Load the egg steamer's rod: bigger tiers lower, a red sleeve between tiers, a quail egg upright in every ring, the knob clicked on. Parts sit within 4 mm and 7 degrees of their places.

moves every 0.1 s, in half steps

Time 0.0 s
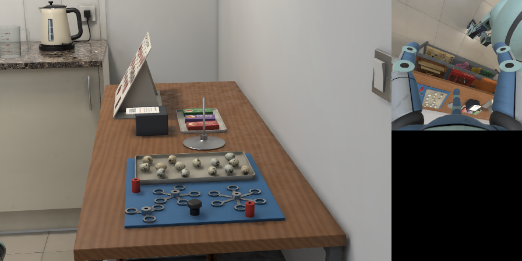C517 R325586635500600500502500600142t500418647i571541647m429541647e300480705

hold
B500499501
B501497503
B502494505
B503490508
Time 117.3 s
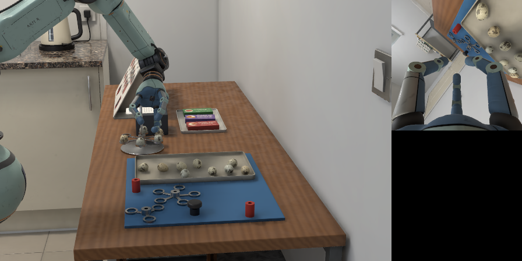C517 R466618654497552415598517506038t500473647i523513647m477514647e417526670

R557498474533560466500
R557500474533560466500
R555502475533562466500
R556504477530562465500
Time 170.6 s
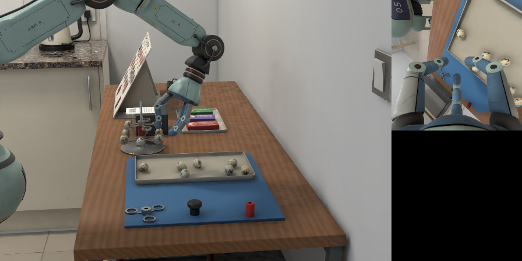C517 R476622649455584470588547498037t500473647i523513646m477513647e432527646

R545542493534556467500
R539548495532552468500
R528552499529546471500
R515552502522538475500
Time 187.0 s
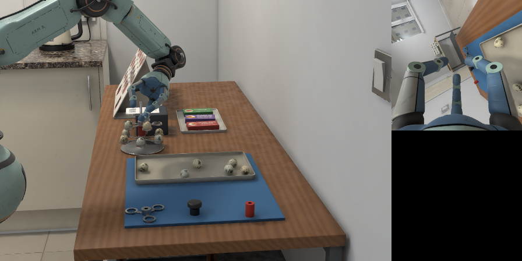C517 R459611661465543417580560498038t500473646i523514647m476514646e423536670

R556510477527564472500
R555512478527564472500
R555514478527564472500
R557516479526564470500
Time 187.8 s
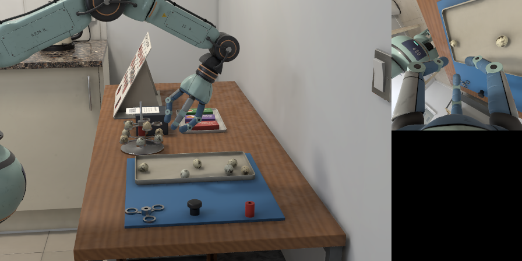C517 R483621653447585492569537438038t500473646i523513647m476514646e437534641

R553540484524564471500
R548544489523560472500
R541550494521556473500
R529552498519548477500
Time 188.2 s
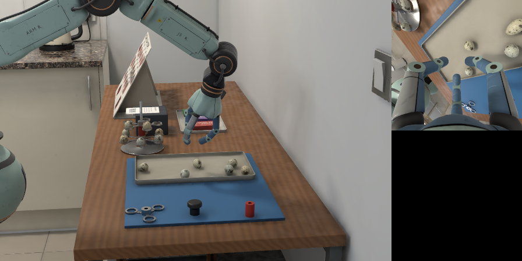C517 R494630651471592527543538418038t500473646i523513647m476514646e437530630

R517552504516538481500
R504546510510524486500
R497536511505512492500
R497520507
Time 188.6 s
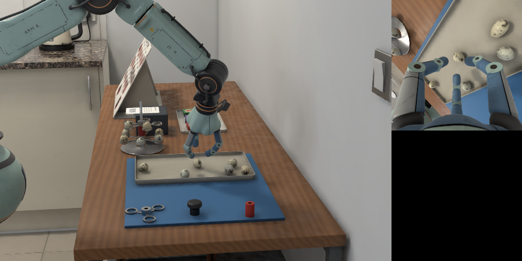C517 R497640653487591539529541414038t500473646i523513647m476514646e437529627

R498508504499502498500
hold
hold
hold
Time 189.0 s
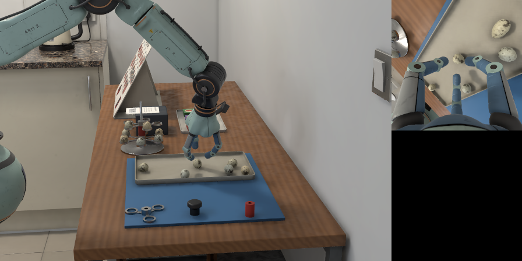C517 R497641654488591539529541413038t500473646i523513647m476514646e437529628

R496510512
R491518524501498502500
R491522527
R495524522
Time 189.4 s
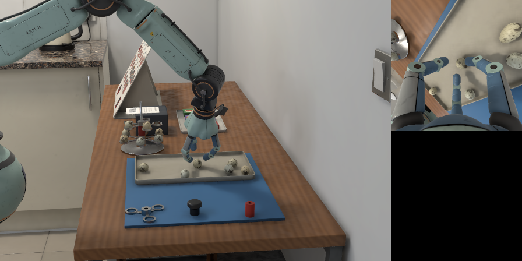C517 R495644658487591539529541414038t500473646i523513647m476514646e438531630

R497524511
R498522504
R500512500
Rt500505500i494497500m504498500
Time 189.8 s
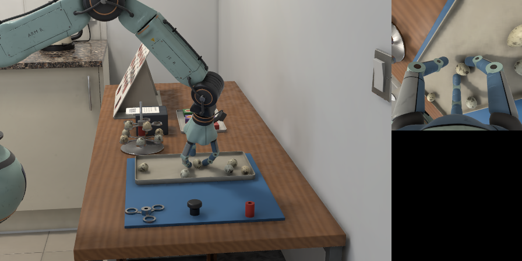C517 R495648659487591539529541414038t500473646i523513647m476514646e439533631

Rt500511500i491495500m510495500
R500498500i495497499m509495500
Rt500505500i498498499m501499500
Rt500500499i495498498m503499498
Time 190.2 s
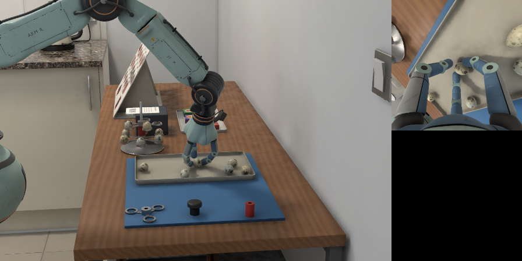C517 R495648659487591539529541414024t500483646i519510647m481510647e439533631

Rt500500499i493497498m504498498
Rm505498498
Ri494498498
R500498500
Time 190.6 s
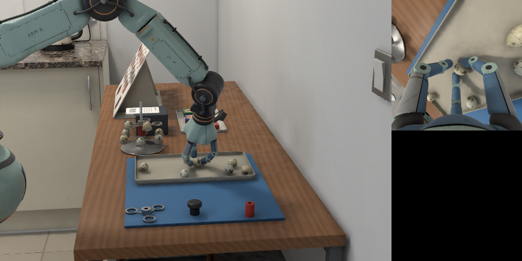C517 R495648659487591539529541414023t500483646i518508647m480509647e439533631

R500492500
R500486500
R500484500
R500484500
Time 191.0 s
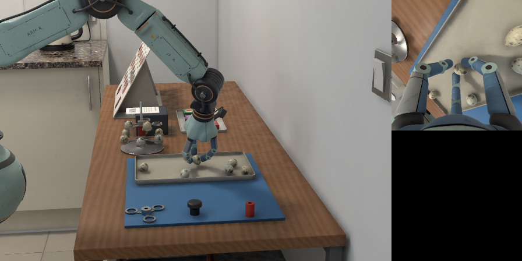C517 R495645659487591539529541414023t500483646i518508647m480509647e438531631

hold
R500498500
hold
hold
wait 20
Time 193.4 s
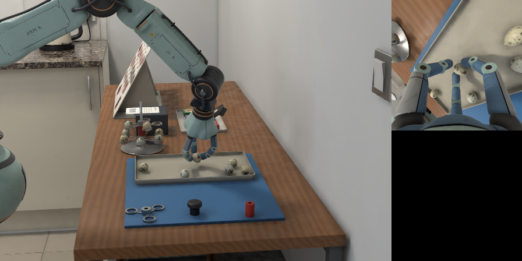C517 R495644659487591539529541414023t500483646i518508647m480509647e438531631

R498482501498494501500
R495464503497484502500
R487450506491466505500
R475444509488448507500
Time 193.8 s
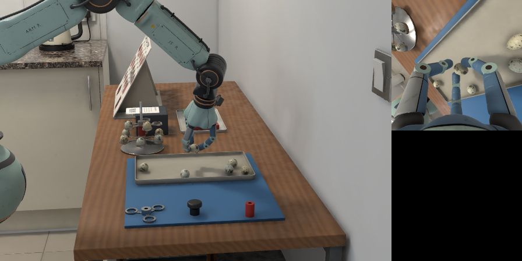C517 R493638660480592534540539417023t500483646i518508647m480509647e436529632

R464442510485436509500
R456442516482428513500
R452450518483426515500
R452458520483424515500
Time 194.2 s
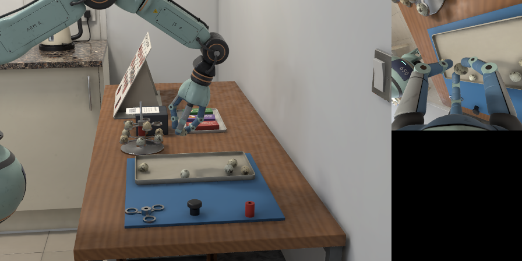C517 R483624662460592503577536447023t500483646i518508647m480509647e434527640

R450462522482424516500
R451466523482424516500
R450472526483424518500
R451476528481426519500
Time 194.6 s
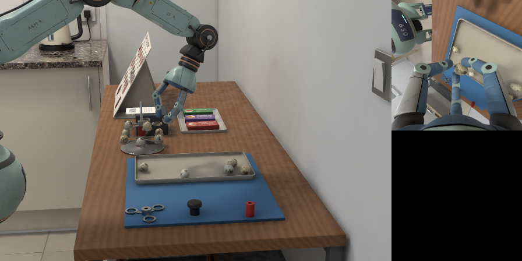C517 R473618666457586472590541486023t500483646i518508647m480509647e429527653

R450478529478428518500
R450480529478428518500
R451482530478428518500
R450484533478428518500
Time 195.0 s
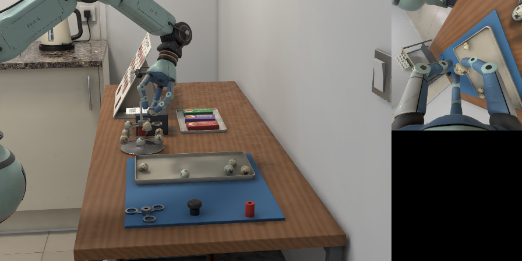C517 R462612672474572435577556531023t500483646i518508647m480509647e420525665

R449488536476428517500
R450492538474430516500
R451494539473430517500
R450496540470430516500
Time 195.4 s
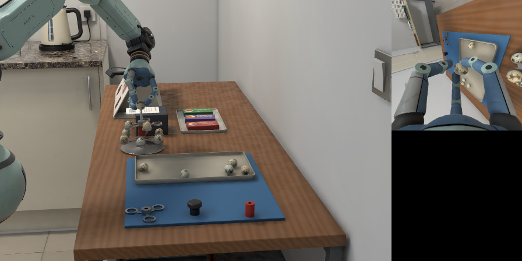C517 R453610680506555417545573552023t500483646i518508647m480509647e408523677

R451500542470430512500
R453504545470430512500
R454508547467432511500
R456512551465432508500
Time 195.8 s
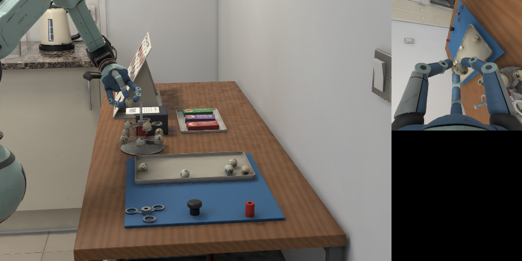C517 R444610691547537420511588547023t500483646i518508647m480509647e394523687

R458516554465432505500
R462522556466432502500
R468530559466436498500
R476536560467440497500
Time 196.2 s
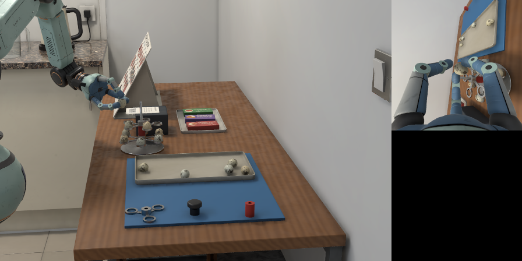C517 R437615705581519445493597522023t500483646i518508647m480509647e381528695

R487536551472450496500
R499536536479462496500
R512532519489476497500
R518526506494488499500
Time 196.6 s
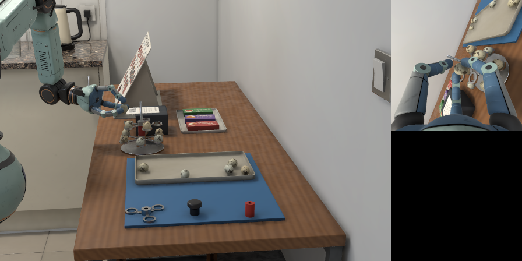C517 R438622712593510464491599507023t500483646i518508647m480509647e377536701

R513514499
R503504498500498500500
hold
hold
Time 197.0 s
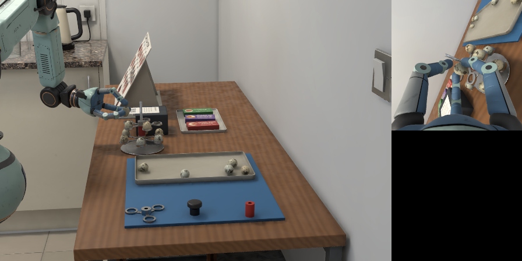C517 R439624712593510466491599506023t500483646i518508647m480509647e378537701

hold
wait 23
R505514511502500499500
R507528519501500497500
R508530516
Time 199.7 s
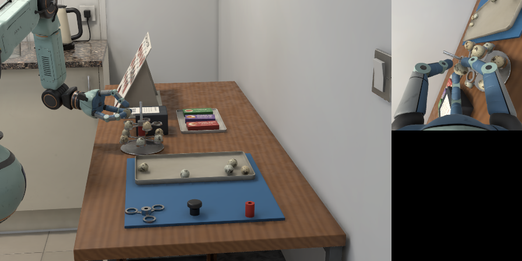C517 R440626714593509465492599506023t500483646i518508647m480509647e379541702

R505526511501500497500
R500522504
R500520500
R500510500
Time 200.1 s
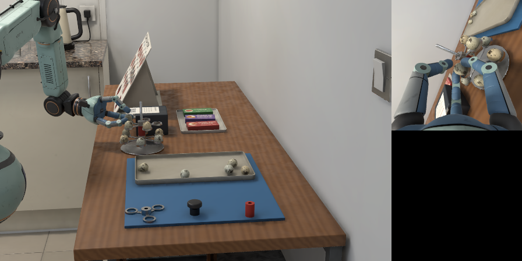C517 R441631715593508465494600507023t500483646i518508647m480509647e379546704

hold
Rt500497500i498501499m503501499
Rt500492501i503504500m498503500
Rt500489501i507506500m495505500
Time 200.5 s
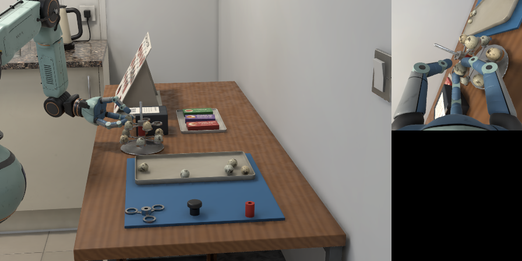C517 R441632716593508465494600507026t500480646i518509646m480510647e379546704

Ri507506500m495505500
Rm496503500
hold
hold
hold
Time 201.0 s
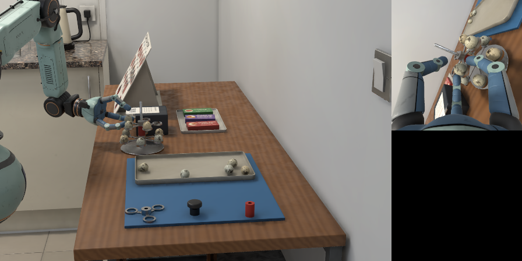C517 R441632715593508465494600507042t500471647i525515647m475515647e379546704

hold
R497502488500492500500
R493502474499482498500
R488500461497466499500
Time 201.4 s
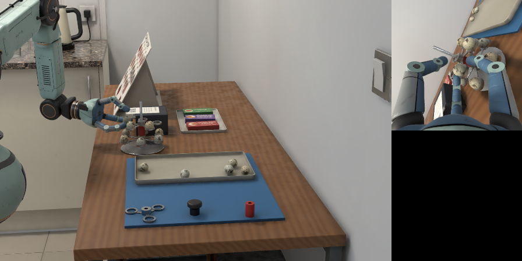C517 R440632712596508475494600505042t500471647i525515647m474515647e379545704

R488498453496454498500
R494498448496448498500
R502500447496446498500
R510500452496450498500
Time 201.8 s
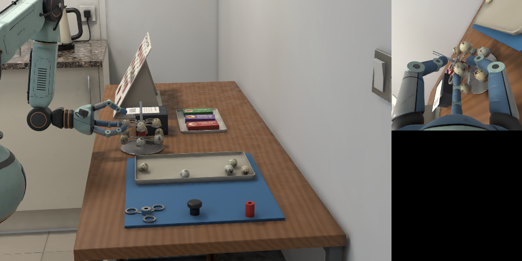C517 R439632702599506514494600500042t500471647i525515647m474515647e383542701

R510500459499458498500
R493496469500472500500
R472490477t500501500i499500500m501500500
R454484479501506497500t500504499i496497499m505497499
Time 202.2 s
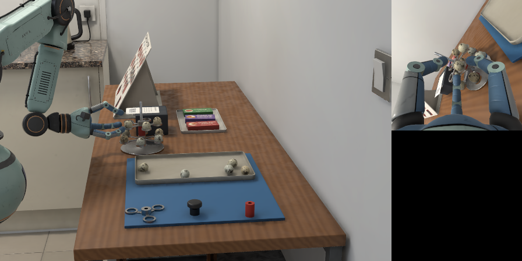C517 R435630696595506530494600499042t500472646i525515647m475515647e391544700

R446478477503518498500
R458472474508530498500t500502499i498499499m502499499
R479470470511542498500t500499501i501501501m499501501
R497468464513552499500i501501501m498501501
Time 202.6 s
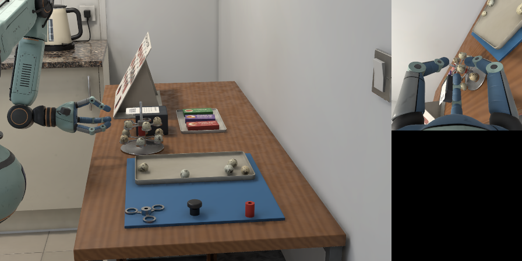C517 R428624690600504506496600506036t500474646i523513646m478513646e376539702

R509466461517560497500
R520468460523568495500
R529470459526572493500
R535474462528574492500
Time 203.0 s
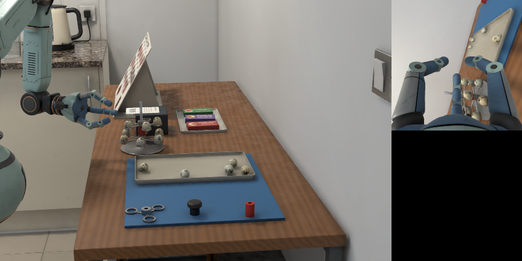C517 R432618680593502464505598520038t500473647i523513647m477513647e378530698

R539478464530574491500
R540482466530570488500
R542484465531570486500
R541488468530568484500
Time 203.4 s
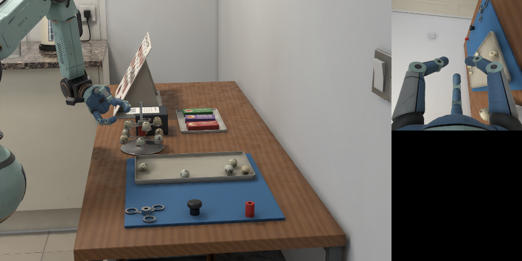C517 R439614671562509422529590533038t500473647i523513647m477513647e392527691

R542490469531568481500
R544492468530568479500
R544492468529566478500
R544496468529566475500
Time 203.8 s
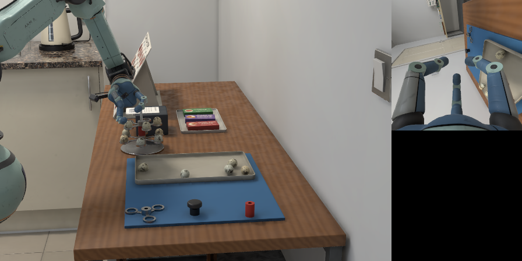C517 R448612662513525404563573528038t500473647i523513647m477513647e406527682

R543496467530566472500
R543498467529566471500
R543500467526566470500
R543502467526566470500
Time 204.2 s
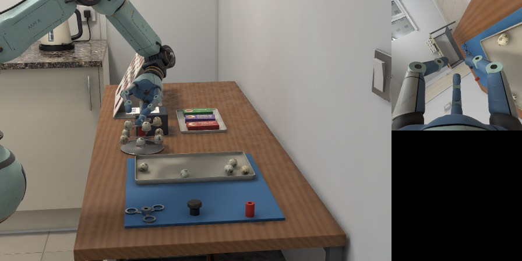C517 R455612656478544413583555507038t500473647i523513647m477513647e419527669

R541504468525566468500
R540504466522566467500
R540506466522566467500
R540510466521566466500
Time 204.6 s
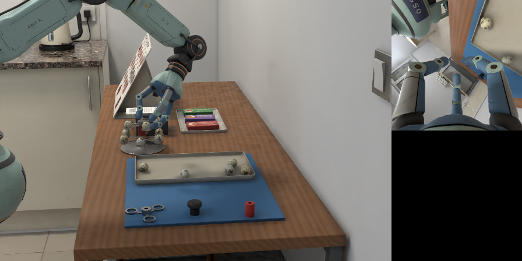C517 R464615648453568444588532465038t500473647i523513647m477513647e427525655

R538512467520566467500
R538514467518568465500
R538516467518568465500
R538520467518568465500
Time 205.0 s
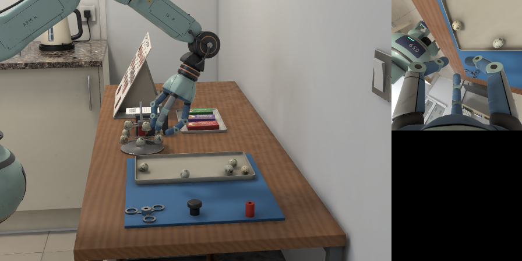C517 R472619642453586480566519428038t500473647i523513647m477513647e429520641

R538524470517568466500
R536530471515566467500
R537534472514568466500
R534540475514568466500
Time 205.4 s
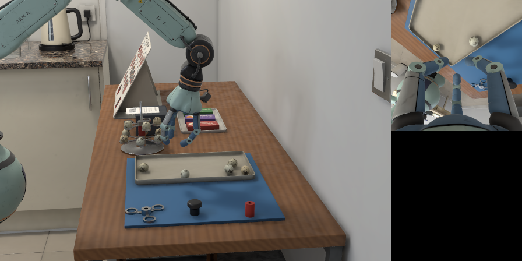C517 R481626636475596509526516405038t500473647i523513647m477513647e428515629

R530546479515564467500
R522550486514556473500
R516550495510546478500
R508544502507532484500
